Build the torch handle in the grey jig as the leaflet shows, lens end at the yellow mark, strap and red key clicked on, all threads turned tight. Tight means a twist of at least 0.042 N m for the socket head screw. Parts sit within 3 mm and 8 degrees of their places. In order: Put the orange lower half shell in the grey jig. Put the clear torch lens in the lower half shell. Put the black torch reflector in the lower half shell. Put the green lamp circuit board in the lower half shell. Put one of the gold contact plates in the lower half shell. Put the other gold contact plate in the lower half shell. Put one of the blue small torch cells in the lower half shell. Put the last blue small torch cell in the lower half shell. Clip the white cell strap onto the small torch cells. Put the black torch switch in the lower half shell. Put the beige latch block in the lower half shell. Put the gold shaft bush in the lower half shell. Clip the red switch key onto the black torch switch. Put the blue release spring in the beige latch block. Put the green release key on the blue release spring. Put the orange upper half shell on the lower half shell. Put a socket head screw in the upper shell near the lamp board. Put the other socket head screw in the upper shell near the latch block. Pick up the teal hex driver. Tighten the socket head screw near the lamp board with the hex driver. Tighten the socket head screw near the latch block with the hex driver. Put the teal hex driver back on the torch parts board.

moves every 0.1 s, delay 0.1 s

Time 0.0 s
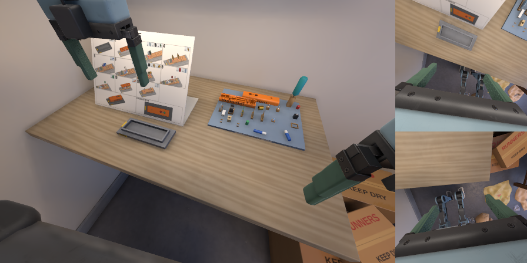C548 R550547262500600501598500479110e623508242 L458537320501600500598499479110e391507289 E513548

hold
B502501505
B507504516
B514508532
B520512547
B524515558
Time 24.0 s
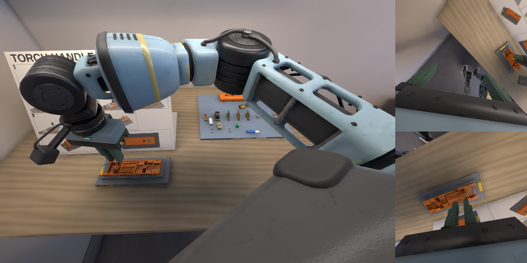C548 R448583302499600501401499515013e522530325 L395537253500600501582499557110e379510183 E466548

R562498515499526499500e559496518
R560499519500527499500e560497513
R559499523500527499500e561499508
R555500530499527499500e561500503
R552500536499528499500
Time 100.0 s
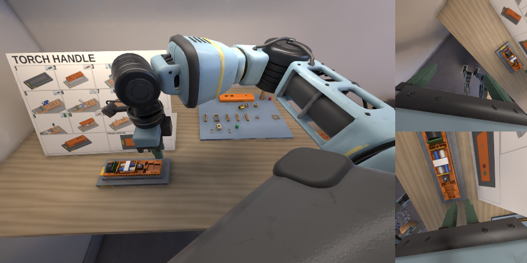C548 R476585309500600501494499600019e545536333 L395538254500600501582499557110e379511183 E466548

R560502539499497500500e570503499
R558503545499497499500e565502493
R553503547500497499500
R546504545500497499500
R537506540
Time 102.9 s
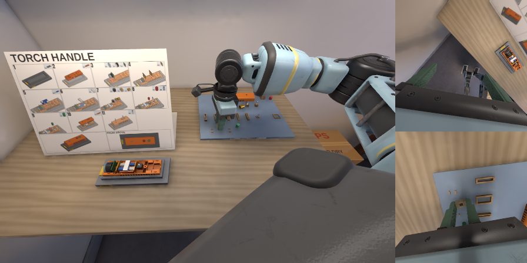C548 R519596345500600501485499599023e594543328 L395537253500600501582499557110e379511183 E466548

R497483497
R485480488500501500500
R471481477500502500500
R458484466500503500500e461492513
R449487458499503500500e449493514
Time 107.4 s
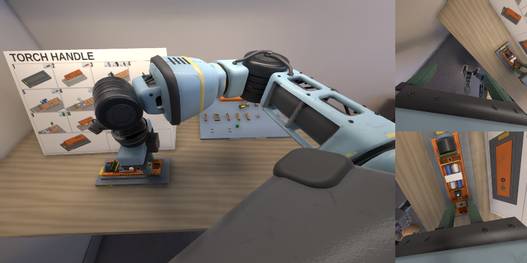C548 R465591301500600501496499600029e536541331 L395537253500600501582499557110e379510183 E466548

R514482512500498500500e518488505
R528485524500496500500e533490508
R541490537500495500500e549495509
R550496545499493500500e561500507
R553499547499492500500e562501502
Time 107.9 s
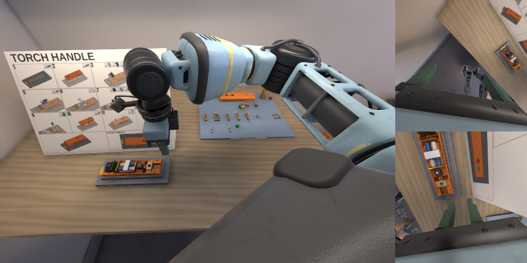C548 R479584314500600501489499599029e550537334 L395537253500600501582499557110e379511183 E466548

R554500548500493499500
R554500549501493499500
R554501548500493500500
R554501548500493500500e547501487
R554500549500492499500e541499486
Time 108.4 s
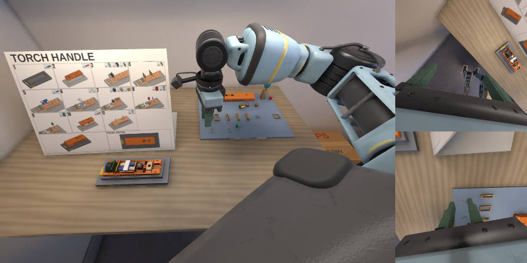C548 R510584341500600500476500597029e583539332 L395537253500600501582499557110e379511183 E466548

R553500549501492499500e536498485
R552501547501493500500
R549504543500493500500
R542506538500494499500
R532509530501495499500
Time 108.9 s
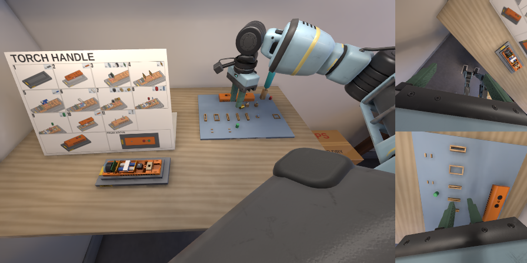C548 R538585366500600500462500593029e601539324 L395537253500600501582499557110e379511183 E466548

R522512520501497500500
R511512511
R504510504
hold
hold
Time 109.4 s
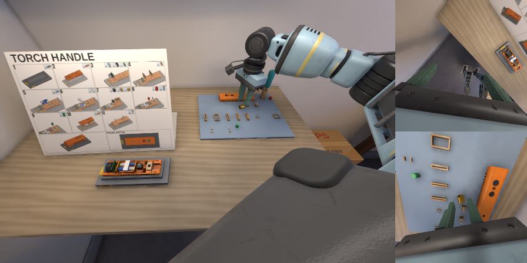C548 R547591373500600500459500591029e604541323 L395537253500600501582499557110e379511183 E466548

R499500500500499500500
hold
hold
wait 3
R500507500
R500514500500501500500
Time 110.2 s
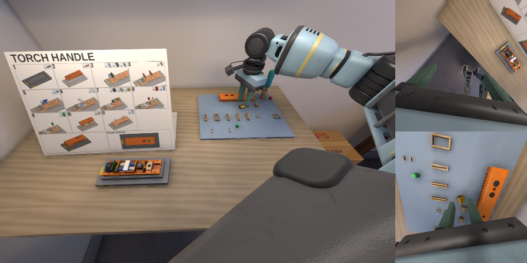C548 R546591373500600500458500591029e604541323 L395537253500600501582499557110e379511183 E466548

R500514500
R500510500
R500505500
hold
hold
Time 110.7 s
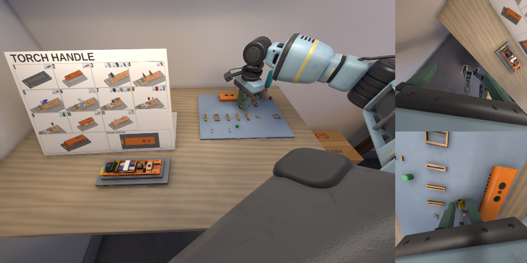C548 R546596373500600500459500591029e604543323 L395537253500600501582499557110e379511183 E466548

R500500500500500500480
hold
hold
hold
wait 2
R500491499
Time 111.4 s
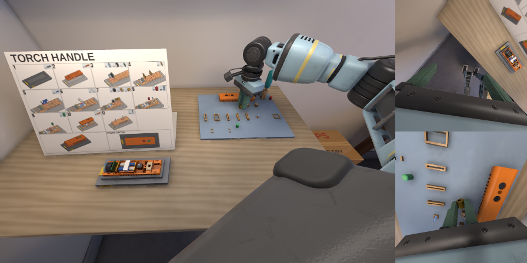C548 R546596374500600500459500591017e604543323 L395537253500600501582499557110e379511183 E466548

R497483497e499492501
R485480486500502500500
R472482473500504500500
R459486461500506500500
R450489453500507500500
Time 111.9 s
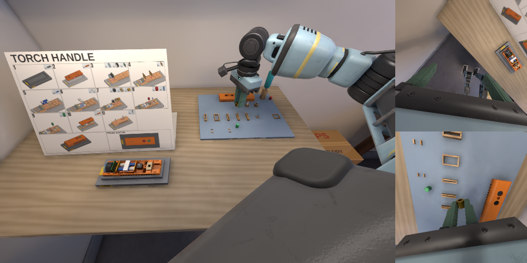C548 R538588365500600501463499593017e603540323 L395537253500600501582499557110e379511183 E466548

R448493450499508500500e472496514
R447495450499508500500e467495515
R447494450499508500500e462496515
R446494449499508500500e453498515
R447495449499508500500e448498513
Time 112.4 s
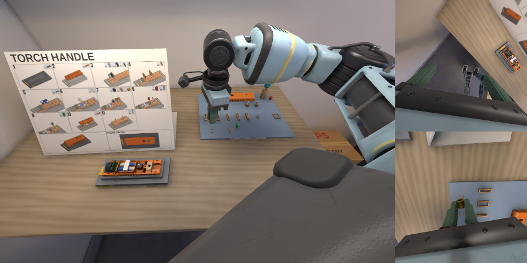C548 R508584337500600501477499597017e587538331 L395537253500600501582499557110e379511183 E466548

R447495450500508501500e443495509
R448495451500508501500e442496505
R451497452499507500500e439497500
R456501458499506500500e445497496
R464505466500506501500
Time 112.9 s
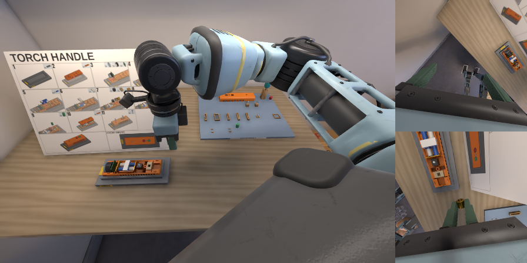C548 R480582310501600501491500600017e555536334 L395537253500600501582499557110e379511183 E466548

R476511477500504501500
R486517487
R494516495500501500500
R499511499
R500505500
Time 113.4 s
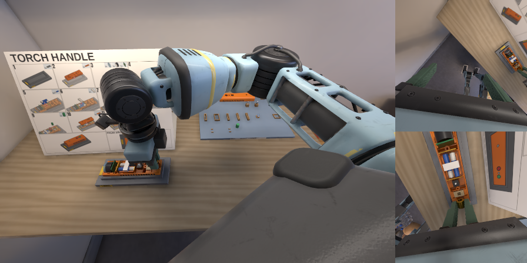C548 R470589301501600501497499600017e540539332 L395537253500600501582499557110e379511183 E466548

R500502500
hold
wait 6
R500501500
R500503500
R500503500
